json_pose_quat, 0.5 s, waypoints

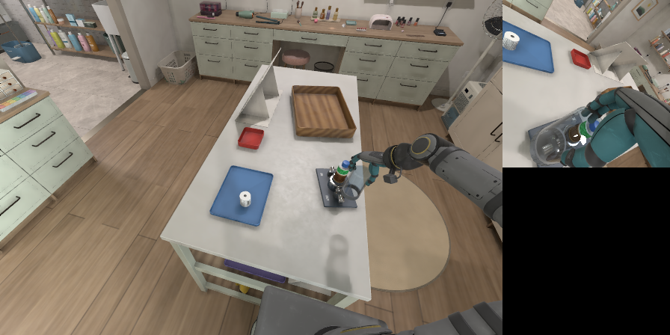R 530 -23 1034, 1 0 -100, 73 68 0, 52, tips 12 7 105, 18 71 106, 3 71 105. Base. Head 16 48. Camera 15 180 1555, 64 18 -74, 27 -96 0
{"arm": {"position": [0.530, -0.023, 1.034], "rotation": [0.005, 0.399, 0.917, -0.001], "gripper": 0.052, "thumb": [0.012, 0.007, 0.105], "index": [0.018, 0.071, 0.106], "middle": [0.003, 0.071, 0.105]}, "base": [0.000, 0.000, 0.000], "head": [0.278, 0.837]}

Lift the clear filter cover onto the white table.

{"arm": {"position": [0.480, -0.029, 0.924], "rotation": [0.000, 0.449, 0.894, -0.005], "gripper": 0.037, "thumb": [0.013, 0.030, 0.102], "index": [0.017, 0.057, 0.104], "middle": [0.003, 0.061, 0.103]}}
